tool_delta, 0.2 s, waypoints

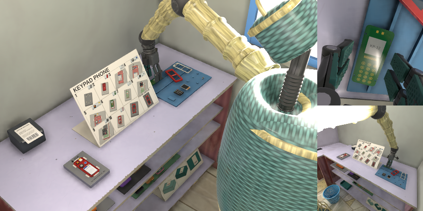R -17 1222 1668, 13 98 -11, 76 -17 -63, 63. Camera 1264, 1 65 76, 100 -1 0

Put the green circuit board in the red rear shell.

R499498506501500500500
